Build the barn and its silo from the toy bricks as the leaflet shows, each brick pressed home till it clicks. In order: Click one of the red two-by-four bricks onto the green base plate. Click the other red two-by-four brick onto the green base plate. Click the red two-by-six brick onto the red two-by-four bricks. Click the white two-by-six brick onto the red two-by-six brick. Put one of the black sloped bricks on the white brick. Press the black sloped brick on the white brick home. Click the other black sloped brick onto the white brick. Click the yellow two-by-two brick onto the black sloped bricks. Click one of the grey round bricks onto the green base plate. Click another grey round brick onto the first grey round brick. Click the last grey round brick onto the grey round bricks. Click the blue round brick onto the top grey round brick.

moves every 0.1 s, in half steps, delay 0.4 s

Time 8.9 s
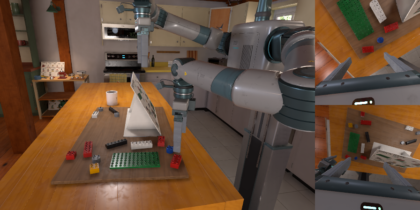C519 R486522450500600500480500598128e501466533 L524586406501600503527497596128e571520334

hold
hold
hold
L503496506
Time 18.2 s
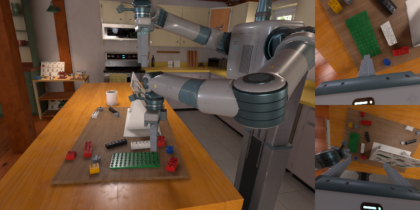C519 R486522450500600500480500598128e501466533 L497598409501600500513500599000e555525348

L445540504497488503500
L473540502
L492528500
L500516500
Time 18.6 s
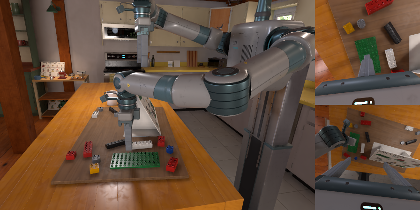C519 R486522450500600500480500598128e501466533 L474599410501600501496499600000e543525361

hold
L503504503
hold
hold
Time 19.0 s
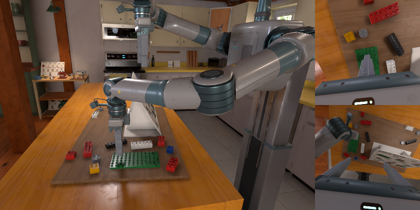C519 R486522451500600500480500598128e501466533 L466606410501600500491500600000e540527368

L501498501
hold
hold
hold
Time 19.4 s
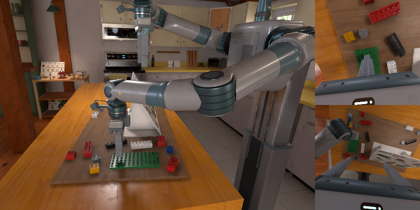C519 R486522450500600500480500598128e501466533 L466607410500600500491500600000e540528368

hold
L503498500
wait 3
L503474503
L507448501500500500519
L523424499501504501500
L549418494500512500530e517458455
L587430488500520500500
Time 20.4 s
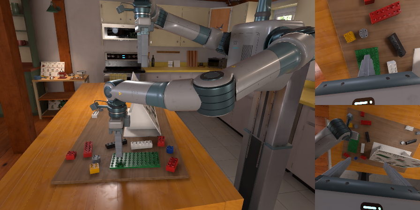C519 R486522450500600500480500598128e501466533 L466607410500600500491500600000e540528368

L623450485501526499529
L645474481501532499500
L655488480500536497506
L655502480500536497500
